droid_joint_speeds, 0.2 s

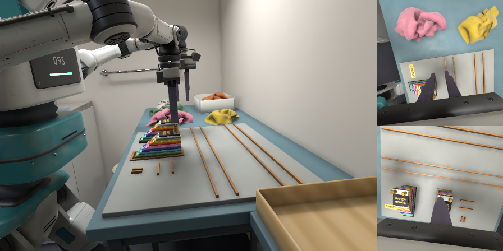R joints 106 -15 -96 65 -71 87 -108, 408 152 123, 0 0 -100, 12 -99 0, 0. L joints 131 67 -122 101 -74 94 126, 427 389 158, 0 0 -100, 99 11 0, 30. Torso joints 285. Base. Camera 479 -587 294, -3 97 -26, 100 2 -7

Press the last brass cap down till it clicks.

[0.00, 0.00, 0.00, 0.01, 0.00, 0.00, 0.00, 1.00, 0.00, 0.00, 0.00, 0.00, 0.00, 0.00, 0.00, 0.77, 0.000, 0.000, 0.000, 0.00]
